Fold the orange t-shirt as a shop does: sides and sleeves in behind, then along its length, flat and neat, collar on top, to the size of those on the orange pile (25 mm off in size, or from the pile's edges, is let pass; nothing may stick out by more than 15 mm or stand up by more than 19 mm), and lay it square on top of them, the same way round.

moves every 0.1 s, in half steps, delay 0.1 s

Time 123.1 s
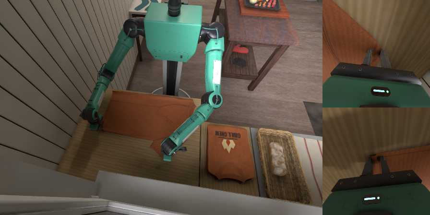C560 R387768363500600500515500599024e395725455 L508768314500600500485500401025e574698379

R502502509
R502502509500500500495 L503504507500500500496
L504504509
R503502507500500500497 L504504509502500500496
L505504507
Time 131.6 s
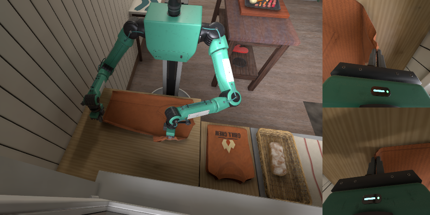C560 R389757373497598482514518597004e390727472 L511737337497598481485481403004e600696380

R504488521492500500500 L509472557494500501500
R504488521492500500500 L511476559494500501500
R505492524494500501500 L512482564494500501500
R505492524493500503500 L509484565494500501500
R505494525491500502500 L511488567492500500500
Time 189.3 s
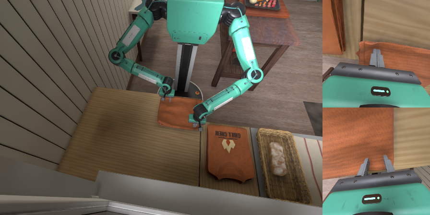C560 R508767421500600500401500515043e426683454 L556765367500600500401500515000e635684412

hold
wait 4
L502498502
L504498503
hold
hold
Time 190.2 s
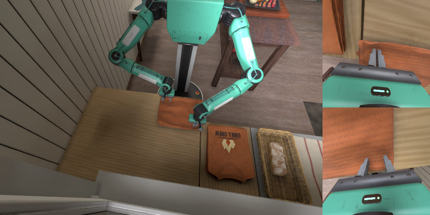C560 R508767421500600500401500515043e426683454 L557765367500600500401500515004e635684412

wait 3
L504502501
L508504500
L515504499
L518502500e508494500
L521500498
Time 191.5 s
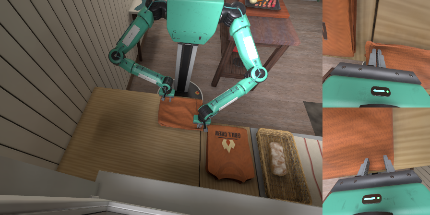C560 R508767421500600500401500515043e426683454 L565766366500600500401500515004e641682414

L523498498
L523498498
L523498498
L521498498
L518498500
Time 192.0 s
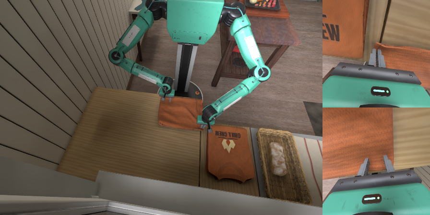C560 R508767421500600500401500515043e426683454 L571766365500600500401500515004e646682415

L516496499
L512488500
L508480500
L502472500
L497466504
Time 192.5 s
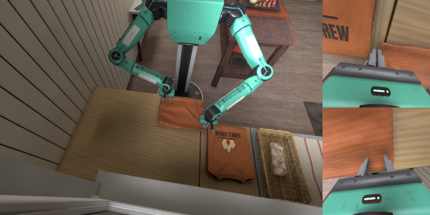C560 R508767421500600500401500515043e426682454 L574763364500600500401500515004e649680416

L489462504
L479462504
L466468505
L462474507
L475484505
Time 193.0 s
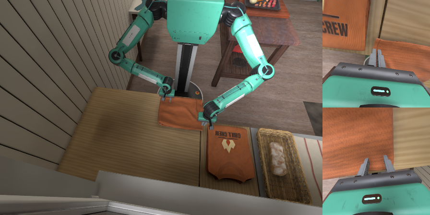C560 R508767421500600500401500515043e426682454 L569755365500600500401500515004e647677414

L489494504
hold
hold
L491498506500500500506
L480500510500500500514
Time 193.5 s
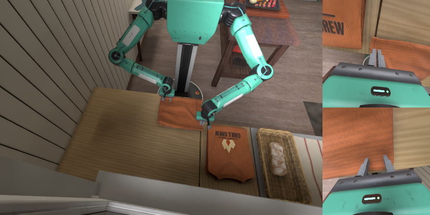C560 R508767421500600500401500515043e426683454 L567754366500600500401500515005e645677413

L471502515
L466504516500500500510e473502493
L466506516
L469510514500500500512
L471514515
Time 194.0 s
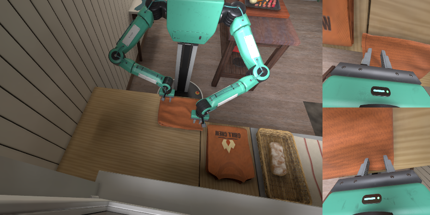C560 R508767421500600500401500515043e426682454 L557755370500600500401500515040e639679411

L473516513498500500503
L477524512
L484530509
L493532507
L497530504
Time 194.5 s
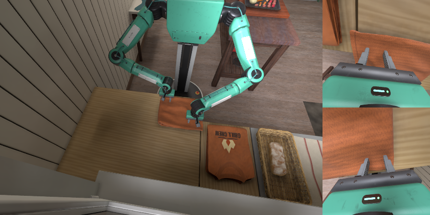C560 R508767421500600500401500515043e426682454 L552763372500600500401500515043e634683412

L500526502
L502520502
L502510502
hold
hold
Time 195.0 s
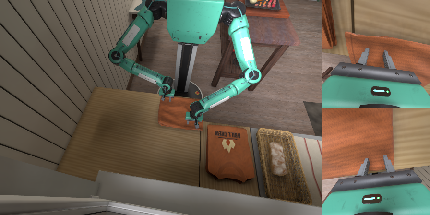C560 R508767422500600500401500515043e426682454 L552767372500600500401500515043e633685413

R492502500 L494502501
R482502496 L486502499500498500500
R477500493500498500500 L482502498
R475500493500496500500 L482502498500496500500
R475502493500496500500 L484502499500494500500
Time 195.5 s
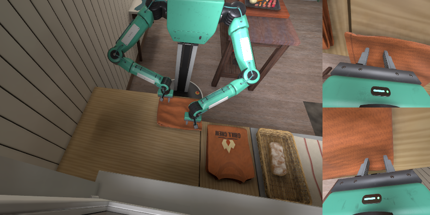C560 R504767420500600500401500513043e423681455 L549767371500600500401500513043e630685412

R475502491500494500500 L485502501500494500500
R475502491500494500500 L487502502500494500500
R478502489500494502500 L489502502500494500500
R478502489500494502500 L490502500500492500500
R478502487500492500500 L492502500500492500500
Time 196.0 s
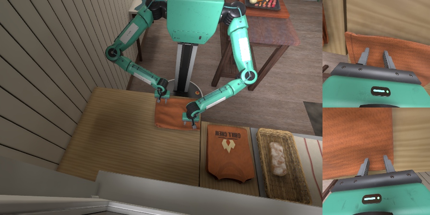C560 R498767417500600500400500508043e421679457 L546767371500600500400500507043e626686412

R478500487500492500500 L492502500500492500500
R480500486500492500500e497488495 L493502503500492500500
R482502486500492500500 L495502503500492500500
R483502484500492502500 L498502502500492502500
R483502484500490502500 L498502502500490502500
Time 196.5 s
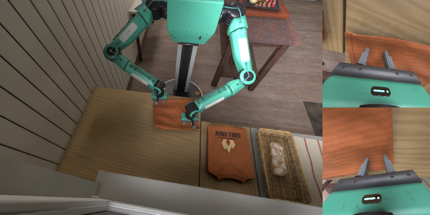C560 R494767414500600500400500501043e419677457 L544767371500600500400500501043e625686412

R483500482500488500500 L499504504500488500500
R482500478500488500500 L501504504500486500500
R482502476498486500500 L501502504500486500500
R484502476498486500500 L503502507502486500500
R482502476500486500500 L504504509502484500500e500500500
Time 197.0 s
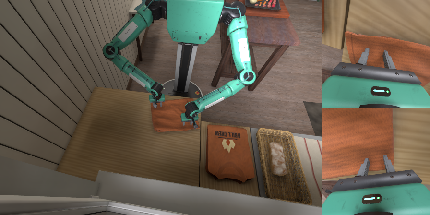C560 R489767409500600500401500489043e419675457 L544767372500600500401500490043e626687412

R482502476500484500500 L506504509500482500500
R485502475500482500500 L506502511500482500500
R487500475500482500500 L505502513500484498500
R489500475498484502500 L507504514500484498500
R491502476498484502500 L507504514500482500500
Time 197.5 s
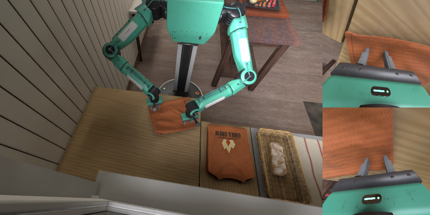C560 R485767401500600500404500473043e419673455 L545767374500600499404500474043e628688413

R492502478500484500500e509492487 L507502514502484500500
R495500487 L506502509502490500500
hold
R500502500 L503502505
hold
